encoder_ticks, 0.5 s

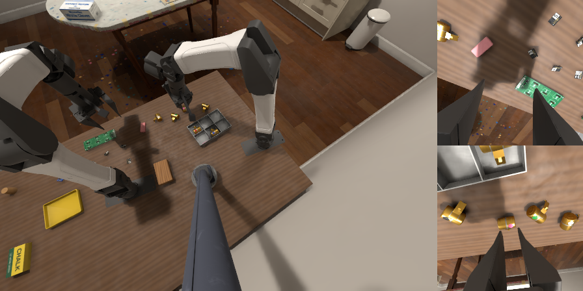R joints 49 18 94 52 100 32, 319 -17 72, 31 9 -95, -26 97 1, 24. L joints 0 8 97 77 89 27, 321 276 118, -3 -2 -100, -45 89 0, 75. Camera -108 -20 619, 34 -13 -93, -35 -94 0
2601,2254,3119,2637,3187,2417,24,2051,2137,3154,2922,3061,2358,75

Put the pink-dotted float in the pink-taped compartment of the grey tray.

2542,2376,2991,2641,3174,2366,24,1995,2138,3219,2855,3061,2357,75
